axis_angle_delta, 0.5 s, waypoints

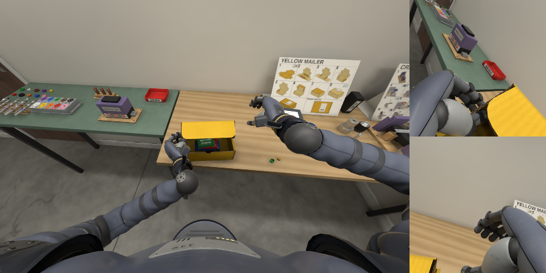R 510 -177 1095, 53 30 -79, 85 -21 49, 55, tips 15 12 125, 21 82 125, 4 82 125, -13 82 122, -27 85 109. L 485 96 991, 91 -29 -30, -31 -95 -1, 0, tips 16 -42 123, 22 -55 124, 5 -55 124, -12 -53 120, -27 -54 110. Base. Head 0 52. Camera 124 0 1448, 62 0 -79, 0 -100 0

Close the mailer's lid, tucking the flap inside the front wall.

right position: -2.0 4.0 2.0; rotation: -0.56 0.79 0.26 22.8; gripper: 5.9; thumb: 0.0 -0.2 0.0; index: 0.0 0.1 0.0; middle: 0.0 0.2 0.0; ring: 0.0 0.2 0.0; little: 0.0 0.1 0.0
left position: 0.2 -0.1 -0.3; rotation: 0.12 0.91 -0.39 1.1; thumb: 0.1 -2.6 -1.4; index: -0.2 1.6 -0.7; middle: -0.1 0.7 -0.3; ring: 0.0 0.1 0.0; little: 0.0 -0.1 0.0
base: 0.0 0.0 0.0
